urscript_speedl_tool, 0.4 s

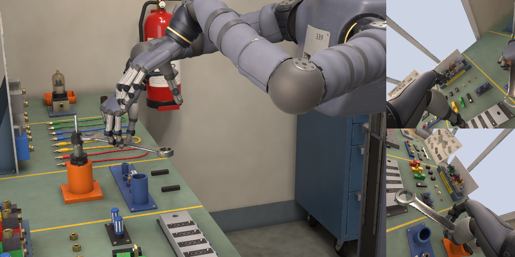R -183 523 1494, -3 100 -3, -58 -4 -82, 20, tips 15 29 124, 24 64 125, 6 64 125, -10 43 56, -22 42 51. L -95 364 1286, 0 100 0, 97 0 25, 96, tips 15 12 123, 21 -106 124, 4 -106 125, -13 -107 122, -28 -104 102. Base. Camera 697, -1 31 95, 100 2 0

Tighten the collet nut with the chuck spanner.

speedl(in_tool([-0.049, 0.013, 0.001, 0.01, 0.00, -0.01]), a=5) # right
rq_move(240) # right
set_thumb([0.000, 0.000, 0.000]) # right
set_index([0.000, 0.000, 0.000]) # right
set_middle([0.000, 0.000, 0.000]) # right
set_ring([0.000, 0.000, 0.000]) # right
set_little([0.000, 0.000, 0.000]) # right
speedl(in_tool([0.000, 0.000, 0.000, 0.00, 0.00, 0.00]), a=5) # left
rq_move(0) # left
set_thumb([0.000, 0.000, 0.000]) # left
set_index([0.000, 0.000, 0.000]) # left
set_middle([0.000, 0.000, 0.000]) # left
set_ring([0.000, 0.000, 0.000]) # left
set_little([0.000, 0.000, 0.000]) # left
set_base([0.000, 0.000, 0.000])
